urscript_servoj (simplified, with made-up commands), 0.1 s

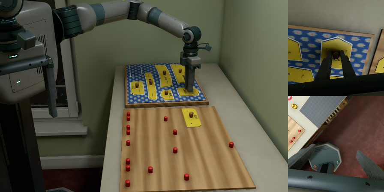R joints 110 60 -80 127 -65 105 -87, 433 -302 331, 0 0 -100, -38 -93 0, 128. L joints 103 90 -119 99 88 -74 58, 431 647 42, 0 0 -100, 75 -66 0, 25. Torso joints 646. Base. Camera 982 -707 677, -46 78 -42, 86 50 -2
right: servoj([1.9149, 1.0513, -1.3941, 2.2094, -1.1413, 1.8389, -1.5204])
right: rq_move(0)
left: servoj([1.8053, 1.5669, -2.0785, 1.7265, 1.5302, -1.2989, 1.0095])
left: rq_move(204)
set_torso([0.646])
set_base([0.000, 0.000, 0.0000])

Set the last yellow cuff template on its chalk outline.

left: servoj([1.8114, 1.5702, -2.0709, 1.7291, 1.5310, -1.3127, 1.0079])
left: rq_move(192)
set_base([0.000, 0.000, 0.0001])
